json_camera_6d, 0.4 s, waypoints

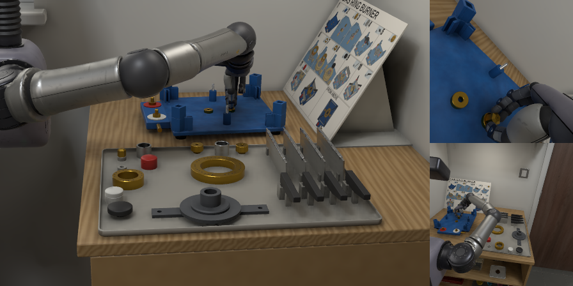R 38 -92 1668, -2 93 35, 3 -35 93, 11, tips 13 30 102, 20 54 104, 5 52 104, -8 34 54. Base. Camera 549, 2 -93 -36
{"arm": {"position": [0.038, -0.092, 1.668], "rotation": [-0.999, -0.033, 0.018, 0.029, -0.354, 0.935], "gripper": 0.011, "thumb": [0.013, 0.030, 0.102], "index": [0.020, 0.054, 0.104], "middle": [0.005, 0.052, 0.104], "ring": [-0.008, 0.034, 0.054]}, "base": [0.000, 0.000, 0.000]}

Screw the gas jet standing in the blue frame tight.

{"arm": {"position": [0.038, -0.093, 1.670], "rotation": [-0.999, -0.033, 0.018, 0.029, -0.354, 0.935], "gripper": 0.024, "thumb": [0.012, 0.021, 0.105], "index": [0.020, 0.058, 0.105], "middle": [0.005, 0.056, 0.105], "ring": [-0.008, 0.034, 0.056]}, "base": [0.000, 0.000, 0.000]}
